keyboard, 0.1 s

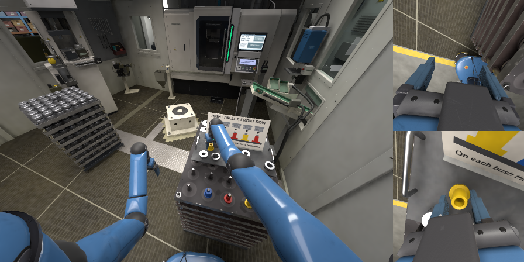R 102 699 620, -4 99 15, 96 0 28, 47. L -289 733 426, 0 100 0, 100 0 -7, 94. Base. Camera 911, 0 67 74, 100 0 0

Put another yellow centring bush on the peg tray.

R> f1 x26
